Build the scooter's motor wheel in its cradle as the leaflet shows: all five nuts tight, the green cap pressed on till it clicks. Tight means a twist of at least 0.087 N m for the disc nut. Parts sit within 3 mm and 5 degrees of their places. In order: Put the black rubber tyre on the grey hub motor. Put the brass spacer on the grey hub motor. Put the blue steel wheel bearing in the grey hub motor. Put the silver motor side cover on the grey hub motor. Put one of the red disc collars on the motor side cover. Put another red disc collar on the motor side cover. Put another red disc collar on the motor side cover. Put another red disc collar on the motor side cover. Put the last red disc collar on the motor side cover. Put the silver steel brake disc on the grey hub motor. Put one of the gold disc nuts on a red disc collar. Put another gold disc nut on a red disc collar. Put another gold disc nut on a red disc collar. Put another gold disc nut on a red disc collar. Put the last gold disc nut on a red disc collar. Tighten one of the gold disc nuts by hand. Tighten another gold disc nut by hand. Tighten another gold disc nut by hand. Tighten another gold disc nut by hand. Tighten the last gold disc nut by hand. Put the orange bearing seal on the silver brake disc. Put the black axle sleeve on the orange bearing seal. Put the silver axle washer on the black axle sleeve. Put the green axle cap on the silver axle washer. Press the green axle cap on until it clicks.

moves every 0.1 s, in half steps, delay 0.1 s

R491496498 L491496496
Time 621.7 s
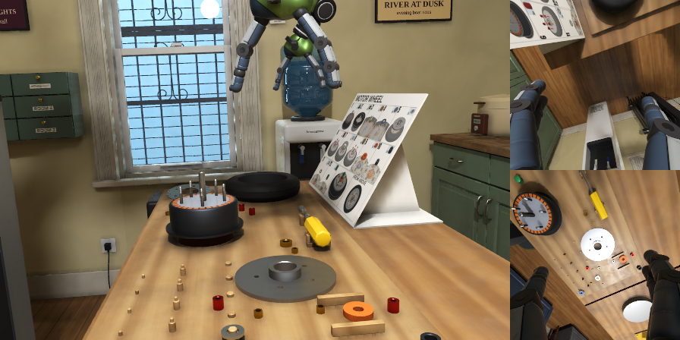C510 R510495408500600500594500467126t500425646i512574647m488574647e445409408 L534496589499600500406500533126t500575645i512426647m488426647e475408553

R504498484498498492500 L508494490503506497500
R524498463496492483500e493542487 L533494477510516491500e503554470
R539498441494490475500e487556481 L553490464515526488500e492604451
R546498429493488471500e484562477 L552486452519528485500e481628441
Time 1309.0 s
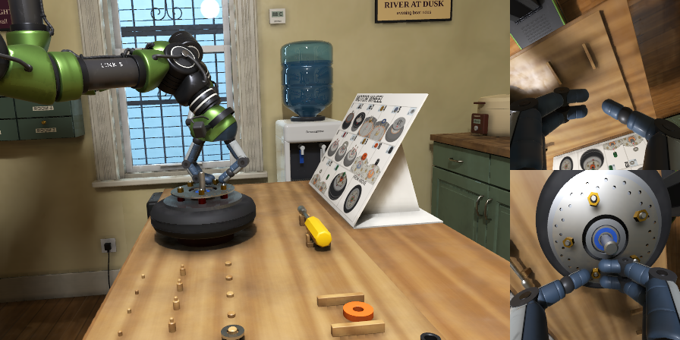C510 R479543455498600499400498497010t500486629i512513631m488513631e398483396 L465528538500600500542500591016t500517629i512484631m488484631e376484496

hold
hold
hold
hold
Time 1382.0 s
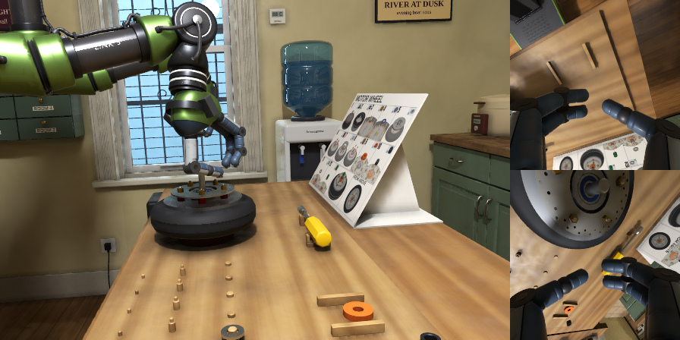C510 R487532426540590519562458567016t500483630i512516631m488516630e398484391 L465528538500600500542500591016t500517629i512484631m488484631e376484496

R519504468517548502500
R519506468517548504500
R519506470517546504500
R519506470516546504500
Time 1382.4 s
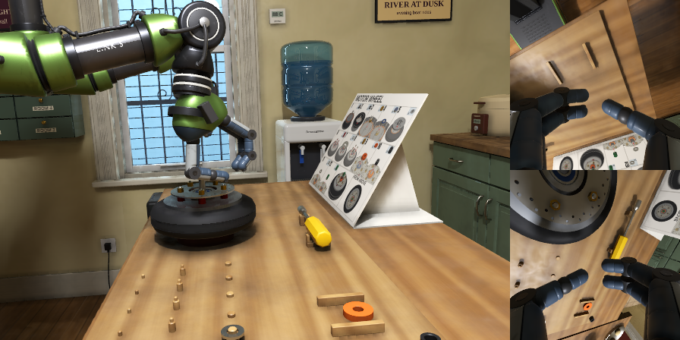C510 R491533421544589516577454543016t500483630i512516631m488516630e399483390 L465528538500600500542500591016t500517629i512484631m488484631e376484496

R519506470516546506500
R519506470514548507500
R519506470515548509500
R517506471515548511500
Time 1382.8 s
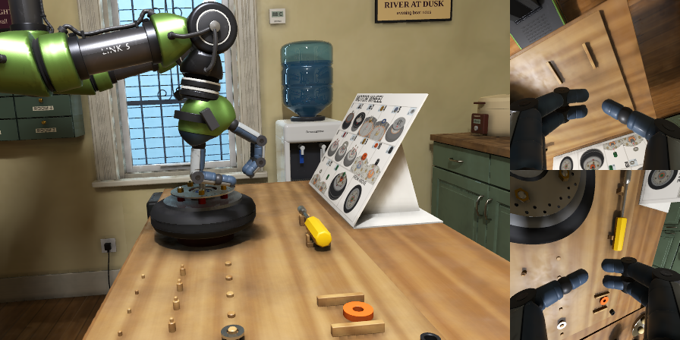C510 R494534416544589512587454517016t500483630i512516631m488516630e402483390 L465528538500600500542500591016t500517629i512484631m488484631e376484496

R517506471515546511500
R519506470513546511500
R520504472514546513500
R520506472512546515500
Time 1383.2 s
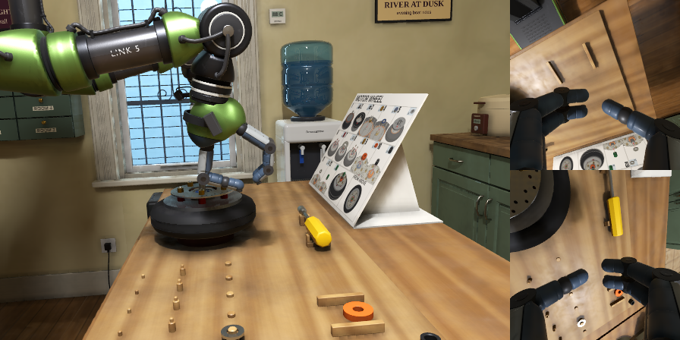C510 R497536412541591508591460490016t500483630i512516631m488516630e406482390 L465528538500600500542500591016t500517629i512484631m488484631e376484496

R520506472512546515500
R518506475510544516500
R512504481507532513500
hold
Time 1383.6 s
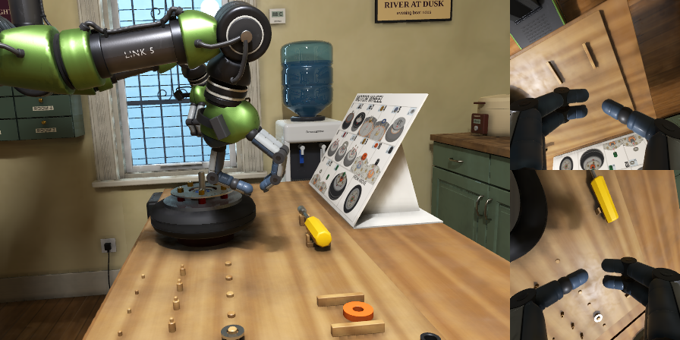C510 R501537407534594504589469466016t500483630i512516631m488516630e411481389 L465528538500600500542500591016t500517629i512484631m488484631e376484496

hold
hold
hold
R506500492503514505500
R513502484505528513500
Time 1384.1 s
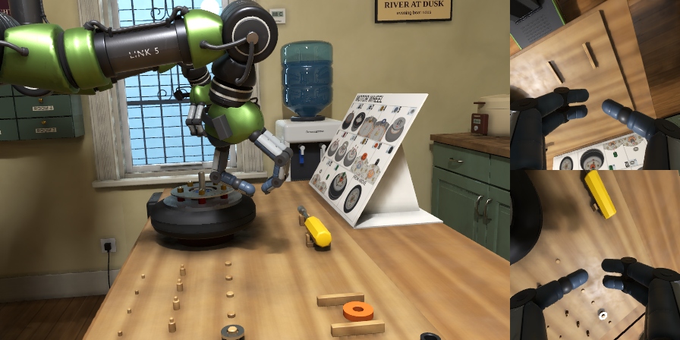C510 R501537407533594504588471463016t500483630i512516631m488516630e412481389 L465528538500600500542500591016t500517629i512484631m488484631e376484496

R519504477507538519500
R518506475506542523500
R518506475506542525500
R516506475505542528500
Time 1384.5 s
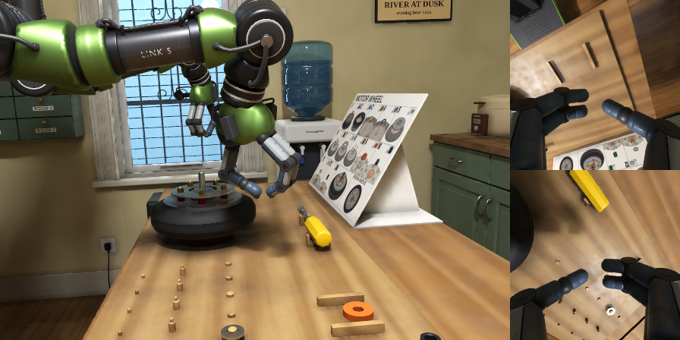C510 R504538404523597501581481445016t500483630i512516631m488516630e420478388 L465528538500600500542500591016t500517629i512484631m488484631e376484496

R517506477503540530500
R517504477503540530500
R517504477503542526500
R516506475502544518500
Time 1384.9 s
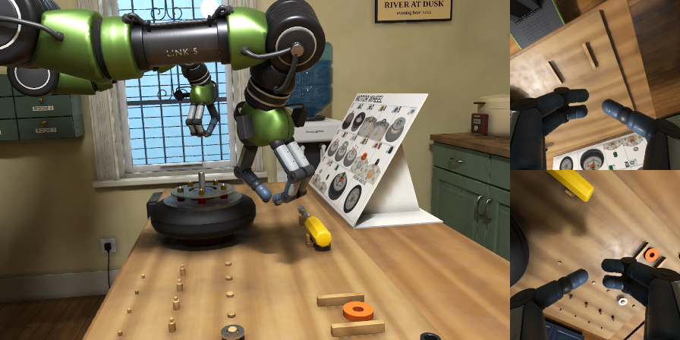C510 R506539400507600500568495427016t500483630i512516631m488516630e429474386 L465528538500600500542500591016t500517629i512484631m488484631e376484496

R518508473501546510500
R517508471501548504500
R517508471500550502500
R517508471500550500500
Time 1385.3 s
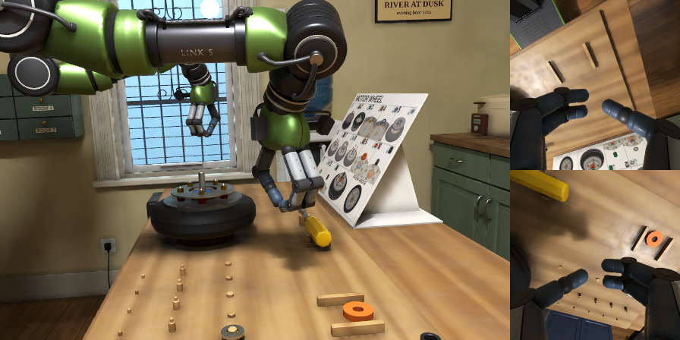C510 R509541395500600500547500412016t500483630i512516631m488516630e432473384 L465528538500600500542500591016t500517629i512484631m488484631e376484496

R518510473500550500500
R518510473500550498500
R518510473500550498500
R517508471500550498500
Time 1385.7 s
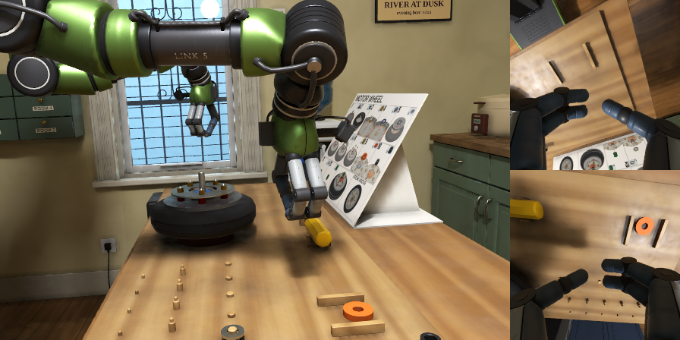C510 R513543391499600500521500402016t500483630i512516631m488516630e431473382 L465528538500600500542500591016t500517629i512484631m488484631e376484496

R517508471500550500500
R518510473500550500500
R518510473500550500500
R518510473500550498500
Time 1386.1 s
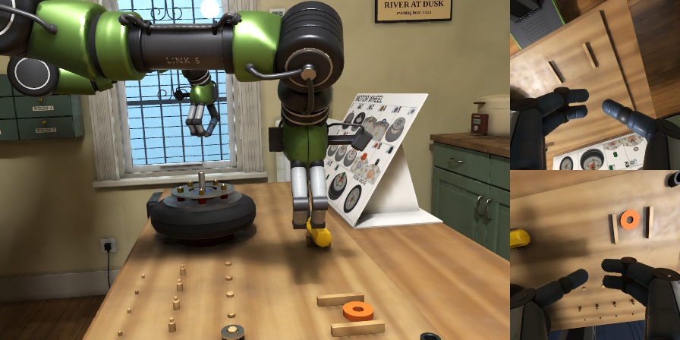C510 R516544386499600500492500400016t500483630i512516631m488516630e430473380 L465528538500600500542500591016t500517629i512484631m488484631e376484496

R518510473500550498500
R516512473500550498500
R515512471500550498500
R515512471500550498500
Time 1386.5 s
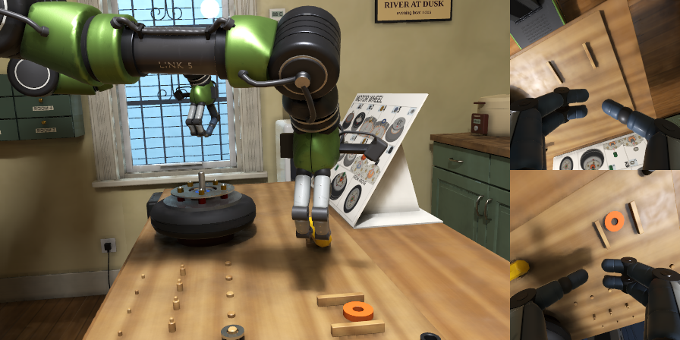C510 R519546382499600500465500406016t500483630i512516631m488516630e429474379 L465528538500600500542500591016t500517629i512484631m488484631e376484496

R518512473500550498500
R518512473500550498500
R518512473500550500500
R518512473500550500500
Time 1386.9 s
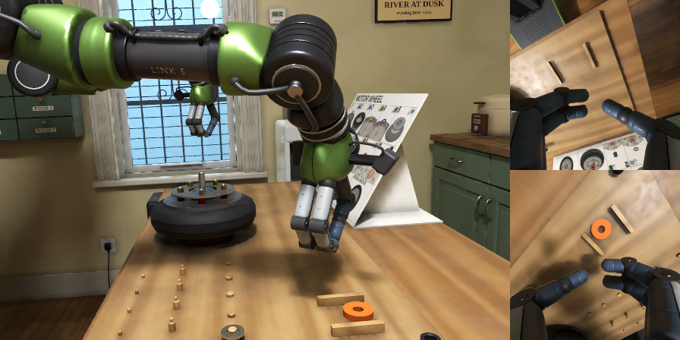C510 R522549377500600500440500420016t500483630i512516631m488516630e428474378 L465528538500600500542500591016t500517629i512484631m488484631e376484496

R518512475500550500500
R516514475500550498500
R516514475500550498500
R514516476500550498500
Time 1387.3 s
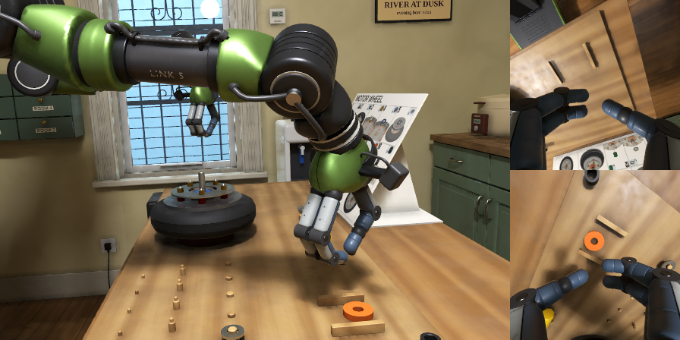C510 R525551373499600500420500440016t500483630i512516631m488516630e429474378 L465528538500600500542500591016t500517629i512484631m488484631e376484496

R513518478500550498500
R512518481500546498500
R507514488498532499500
hold
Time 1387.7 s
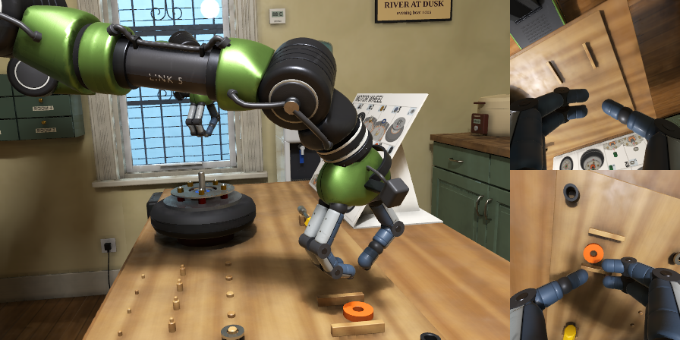C510 R528554369500600501407500464016t500483630i512516631m488516630e430473378 L465528538500600500542500591016t500517629i512484631m488484631e376484496

hold
R498498500500502500500
hold
R498498500
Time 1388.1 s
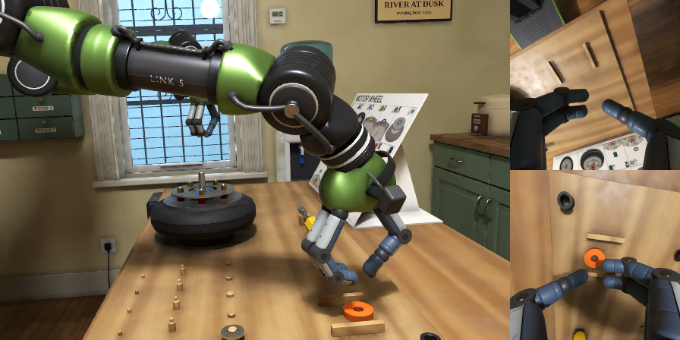C510 R528555369500600500405500469016t500483630i512516631m488516630e430473378 L465528538500600500542500591016t500517629i512484631m488484631e376484496

R498510500t500491500i500508500m500508500
R496530501t500485500i500515500m500515500
R496544501
R496546501
R498540499m500503500
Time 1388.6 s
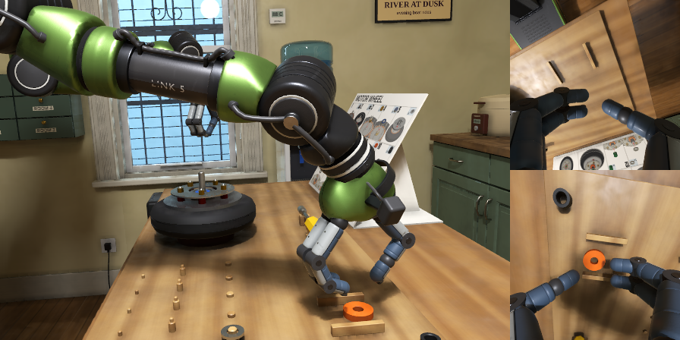C510 R528560369500600500405500469043t500470630i512529631m488529630e432472378 L465528538500600500542500591016t500517629i512484631m488484631e376484496

R498532499
R498520499
hold
hold
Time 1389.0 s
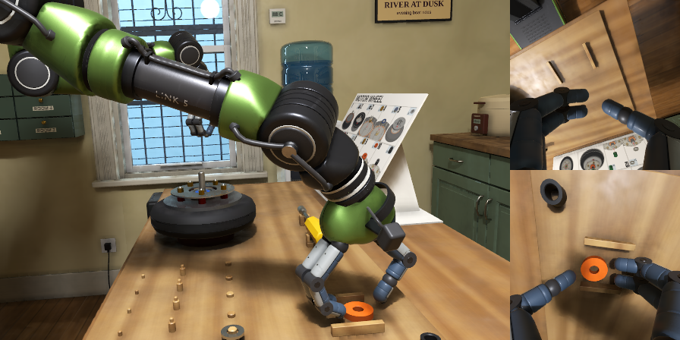C510 R528565369500600500405500469046t500468630i512531631m488531630e435470377 L465528538500600500542500591016t500517629i512484631m488484631e376484496

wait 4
R499498502
hold
hold
hold
Rt500504500i500495500m500496500
Rt500505500m500495500
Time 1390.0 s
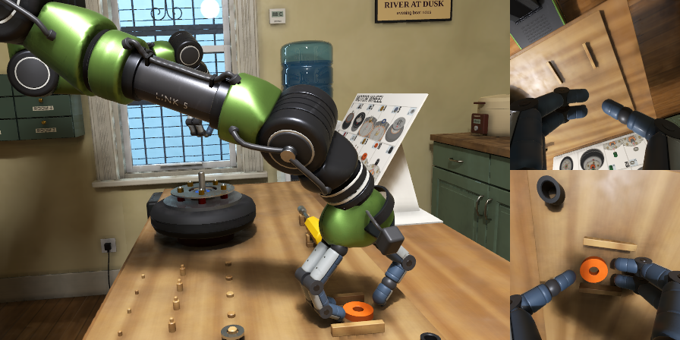C510 R528565369500600500405500469046t500468630i512531631m488531630e435470377 L465528538500600500542500591016t500517629i512484631m488484631e376484496

Rt500505500i500495500m500495500
Rt500505500i500495500m500495500
Rt500505500i500495500m500495500
Rt500505500i500495500m500495500
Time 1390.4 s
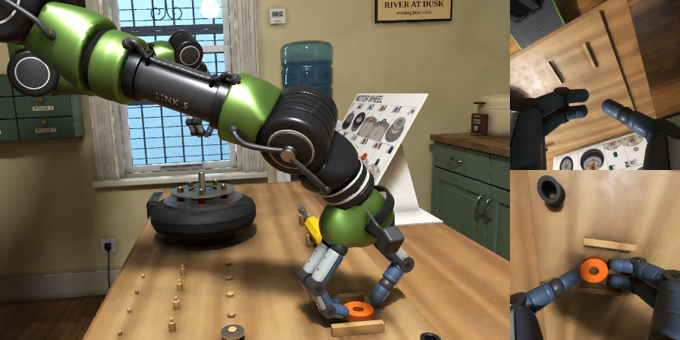C510 R528565369500600500405500469033t500475630i512525631m488524630e435470377 L465528538500600500542500591016t500517629i512484631m488484631e376484496

Rt500505500i500495500m500495500
Rt500505500i500495500m500495500
Rt500505500i500495500m500495500
Rt500501500i500499500m500499500
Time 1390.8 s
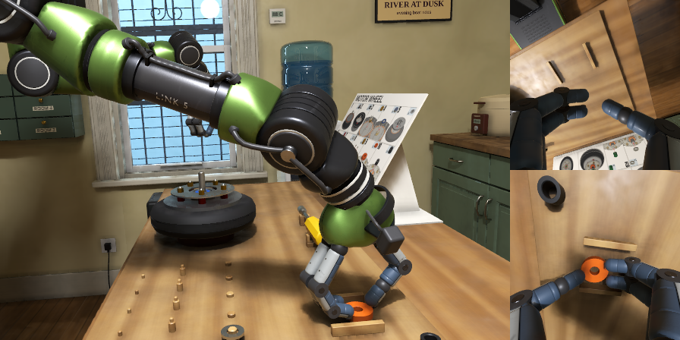C510 R528565369500600500405500469023t500480630i512520631m488520631e435470377 L465528538500600500542500591016t500517629i512484631m488484631e376484496

R496500501t500503498i500498498m500498499
Rt500504497i500497497m500497498
Ri500497498
Rt500505498i500496499
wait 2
R498486500
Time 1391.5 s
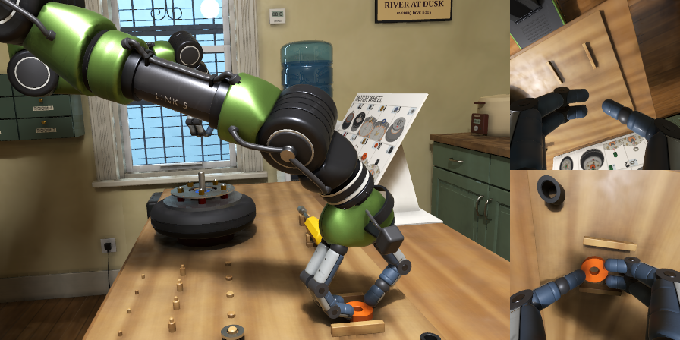C510 R528565369500600500405500469023t500480630i512520631m488520631e435471377 L465528538500600500542500591016t500517629i512484631m488484631e376484496

R495472503500498500500
R485454520500488500500
R469444539500476500500
R452440564500464500500
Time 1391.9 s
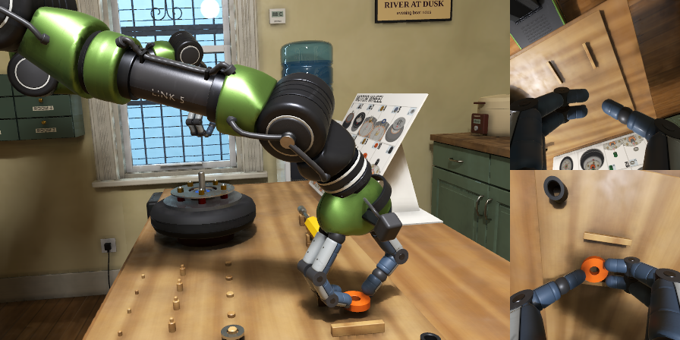C510 R526560372500600500407500464023t500480630i512520631m488520631e429474379 L465528538500600500542500591016t500517629i512484631m488484631e376484496

R440440581500456500500
R432444591500452500500
R429446596500450500500
R428450599502450501500
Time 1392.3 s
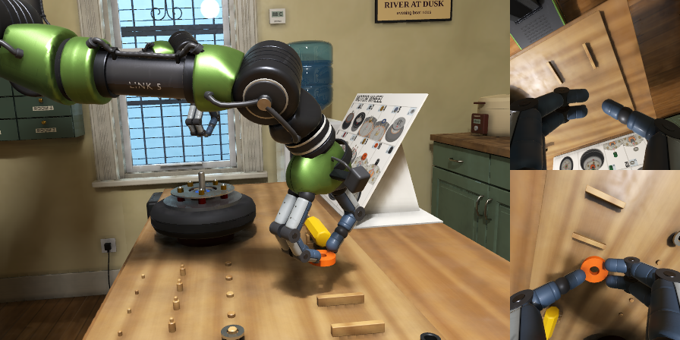C510 R516550385500600500419500442023t500480630i512520631m488520631e417479383 L465528538500600500542500591016t500517629i512484631m488484631e376484496

R428452599502450501500
R427454601502450501500
R427454601500450502500
R425456602500450502500
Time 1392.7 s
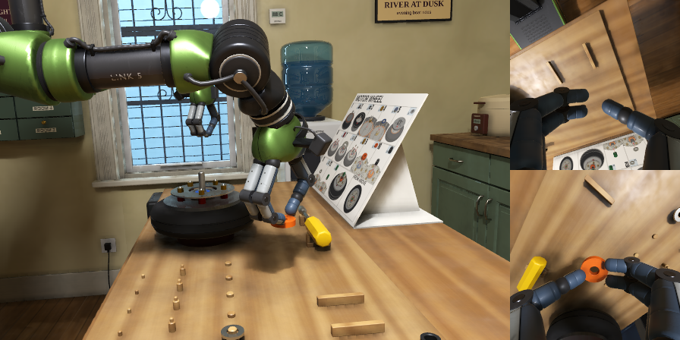C510 R505543402500600500438500421023t500480630i512520631m488520631e407482386 L465528538500600500542500591016t500517629i512484631m488484631e376484496

R425458602500450502500
R427460601502450500500
R425462602502450500500
R425462602502450500500
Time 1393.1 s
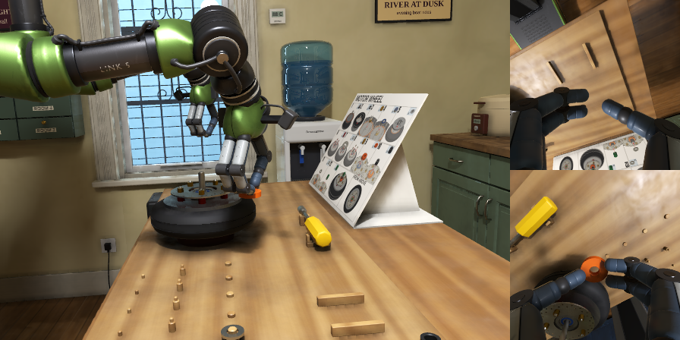C510 R493536418501600500462500407023t500480630i512520631m488520631e401483388 L465528538500600500542500591016t500517629i512484631m488484631e376484496

R425464602500450502500
R425466602500450502500
R426472599500450502500
R432478589502456501500
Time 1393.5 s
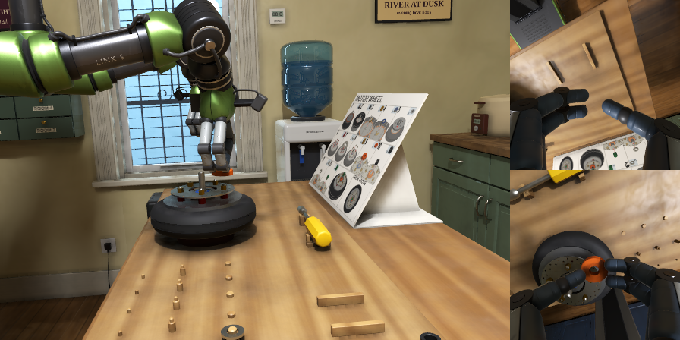C510 R481531435500600499490499401023t500480630i512520631m488520631e398484390 L465528538500600500542500591016t500517629i512484631m488484631e376484496

R443488576502464501500
R460500553502474501500
R473510534500482502500
hold
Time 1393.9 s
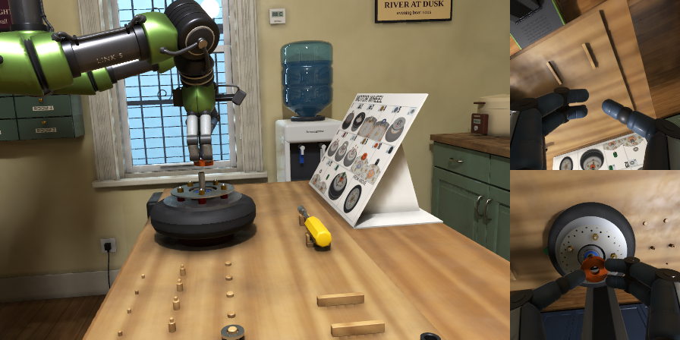C510 R474530445500600500507500400023t500480630i512520631m488520631e397484391 L465528538500600500542500591016t500517629i512484631m488484631e376484496

hold
hold
R498500499502500500500
hold
hold
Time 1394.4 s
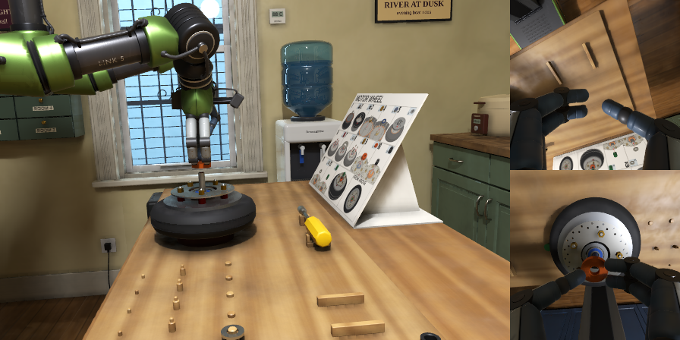C510 R473531446500600500509500400023t500480630i512520631m488520631e397484391 L465528538500600500542500591016t500517629i512484631m488484631e376484496

R498504499
R497510497500498498500
R497512497
R497512497
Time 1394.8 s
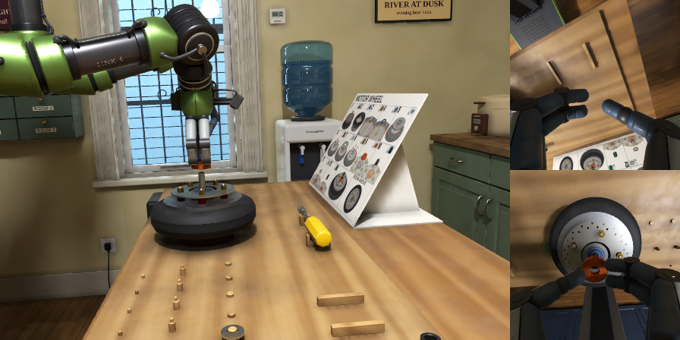C510 R473532446500600500509500400023t500480630i512520631m488520631e397484391 L465528538500600500542500591016t500517629i512484631m488484631e376484496

R498510499
R498510499
hold
hold
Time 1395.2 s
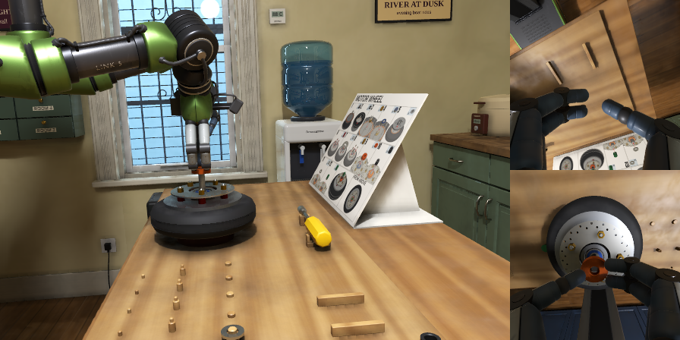C510 R473534446500600500510500400023t500480630i512520631m488520631e397484391 L465528538500600500542500591016t500517629i512484631m488484631e376484496

R500500498
hold
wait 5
R497514497
R497528497
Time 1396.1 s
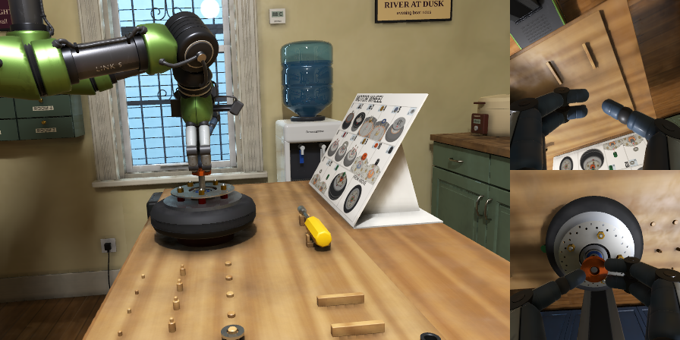C510 R473534446500600500510500400023t500480630i512520631m488520631e397484391 L465528538500600500542500591016t500517629i512484631m488484631e376484496

R499540496
R500542498
R500534498
R500522498
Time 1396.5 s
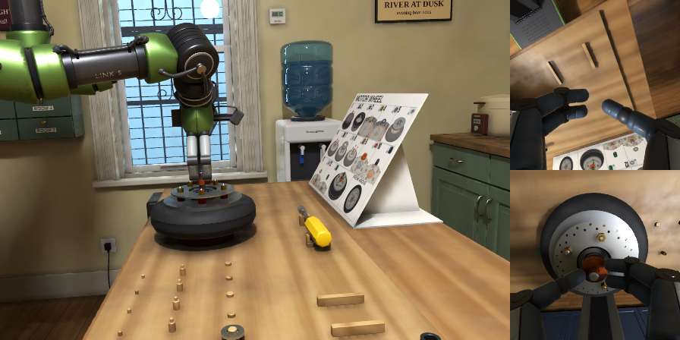C510 R473540446500600500510500400023t500480630i512520631m488520631e397484391 L465528538500600500542500591016t500517629i512484631m488484631e376484496

R500512498
hold
hold
hold
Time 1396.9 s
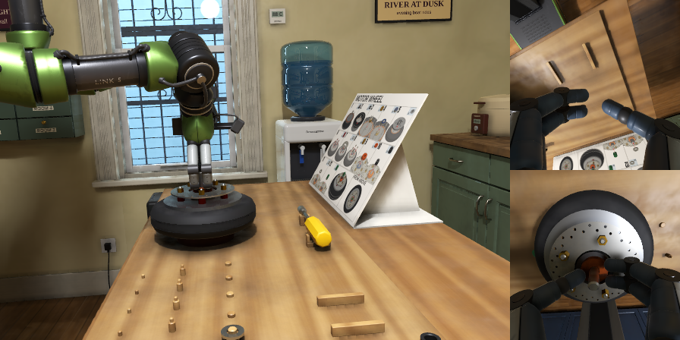C510 R473542446500600500510500400023t500480630i512519631m488520631e397484391 L465528538500600500542500591016t500517629i512484631m488484631e376484496

Rt500502499i500498499m500498500
Rt500500501i500499500m500499500
Rt500498500i500502500m500502500
Rt500497500i500504500m500503500
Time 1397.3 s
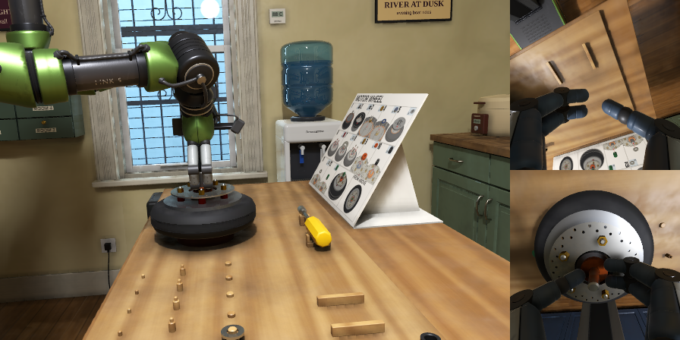C510 R473543445500600500510500400023t500479630i512519631m488520631e397484391 L465528538500600500542500591016t500517629i512484631m488484631e376484496

Rt500496500i500505500m500505500
Rt500491500i500508500m500508500
Rt500491500i500508500m500508500
Rt500494500
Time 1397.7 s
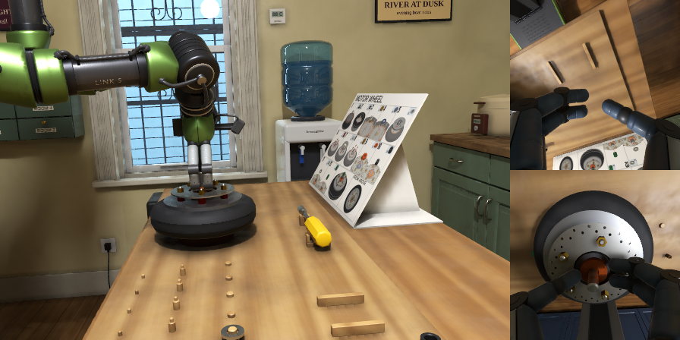C510 R473543445500600500510500400039t500471630i512527631m488527631e397484391 L465528538500600500542500591016t500517629i512484631m488484631e376484496

Rt500498499i500503499
R498498499
R498490499
R498478499
R498458499
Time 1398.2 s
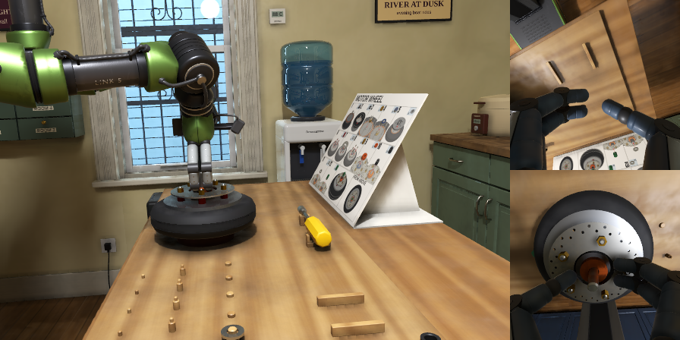C510 R473542445500600500510500400044t500469629i512530630m488530631e396484391 L465528538500600500542500591016t500517629i512484631m488484631e376484496

R498440499500502500500
R498434499500508500500
R498440499500518500500
R498456499500522500500
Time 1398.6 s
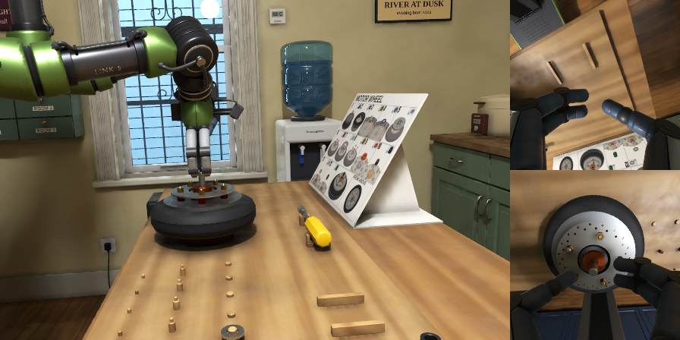C510 R473533445501600500508500400044t500469629i512530630m488530631e396484390 L465528538500600500542500591016t500517629i512484631m488484631e376484496

hold
hold
hold
hold
